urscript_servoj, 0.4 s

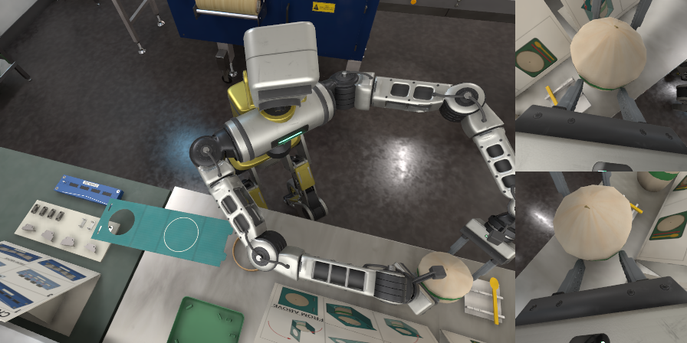R joints 71 -2 -55 55 -113 67 -49, 596 117 875, 26 60 -76, 96 -4 29, 62. L joints 105 43 -124 61 -27 58 -103, 599 244 880, 22 -63 -75, -95 2 -30, 62. Torso joints 303. Base. Camera 498 -243 1711, -45 15 -88, 46 88 -8
servoj([1.2322, -0.0295, -0.9538, 0.9667, -1.9672, 1.1767, -0.8570]) # right
rq_move(111) # right
servoj([1.8247, 0.7541, -2.1588, 1.0659, -0.4698, 1.0153, -1.7909]) # left
rq_move(110) # left
set_torso([0.303])
set_base([0.000, 0.000, 0.0000])

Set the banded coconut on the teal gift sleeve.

servoj([1.2347, -0.0448, -0.9456, 0.9702, -1.9572, 1.1558, -0.8543]) # right
rq_move(115) # right
servoj([1.8222, 0.7432, -2.1436, 1.0761, -0.4559, 1.0289, -1.7994]) # left
rq_move(116) # left
